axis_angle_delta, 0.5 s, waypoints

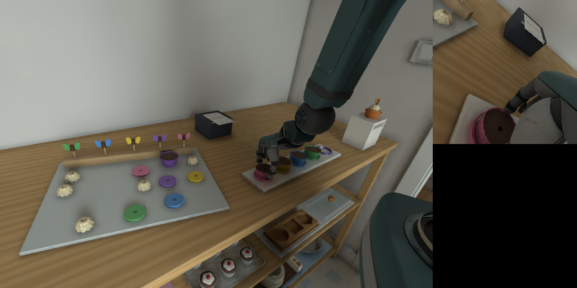R 348 -287 860, 0 0 -100, 68 -73 0, 26, tips 15 18 124, 16 73 125, 6 45 64. Base. Camera 268 265 1213, 36 -81 -47, -90 -44 7

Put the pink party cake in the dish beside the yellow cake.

position: 0.0 0.0 0.0; rotation: -0.50 0.65 -0.57 0.1; gripper: 4.3; thumb: 0.0 -1.5 0.0; index: 0.0 1.6 0.0; middle: 0.0 -0.1 0.4
base: 0.0 0.0 0.0
